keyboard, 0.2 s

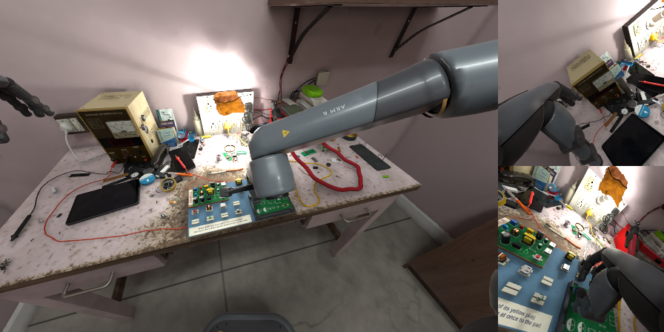R 15 412 316, -1 100 3, -8 -3 100, 3, tips 17 32 107, 25 60 109, 6 43 73, -13 40 64. L -500 180 335, 0 100 -1, 21 -1 -98, 96, tips 17 13 122, 29 -106 123, 6 -107 125, -18 -107 121. Base. Head 0 43. Camera 464, 0 68 73, 100 0 0

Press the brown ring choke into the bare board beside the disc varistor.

R> a42 r2 s10 middle 0 0 1
